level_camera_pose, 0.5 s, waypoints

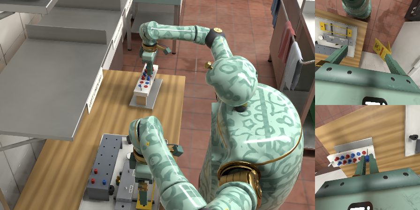R -20 999 1377, 0 100 -1, -21 -1 -98, 12. L -18 869 646, 0 100 0, -11 0 -99, 110. Base. Camera 1221, 1 66 75, 100 -2 0
R495750594500600499479499402012 L496717411500600500489500401110 B500500500

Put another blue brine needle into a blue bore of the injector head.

R491753608499600500479500402009 L495717411
